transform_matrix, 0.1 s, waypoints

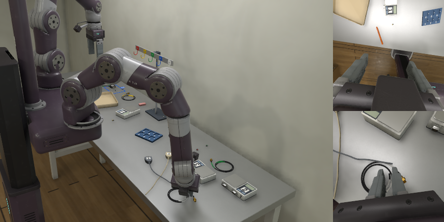R 362 -398 27, 40 35 -85, 67 -74 1, 19. L 315 320 375, 0 0 -100, 0 -100 0, 94. Base. Camera -267 -1168 819, 51 75 -43, 84 -55 3
right matrix: 0.626 0.669 0.401 0.362 0.568 -0.744 0.353 -0.398 0.535 0.006 -0.845 0.027; gripper: 0.019
left matrix: 1.000 0.000 -0.002 0.315 0.000 -1.000 0.000 0.320 -0.002 0.000 -1.000 0.375; gripper: 0.094
base: 0.000 0.000 0.000

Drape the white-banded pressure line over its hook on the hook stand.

right matrix: 0.626 0.669 0.401 0.362 0.568 -0.743 0.354 -0.398 0.535 0.006 -0.845 0.020
left matrix: 1.000 0.000 -0.001 0.315 0.000 -1.000 -0.001 0.319 -0.001 0.001 -1.000 0.375
